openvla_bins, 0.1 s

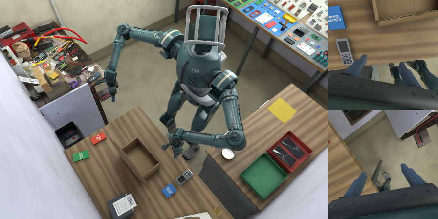R -367 -104 1664, -15 56 82, -34 -80 49, 89. L 52 250 1459, -14 54 83, -31 -82 48, 82. Base. Camera 1503, 2 -52 -86

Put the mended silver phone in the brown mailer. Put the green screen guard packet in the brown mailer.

128 128 128 128 128 128 206 128 128 128 128 128 128 190 134 127 133
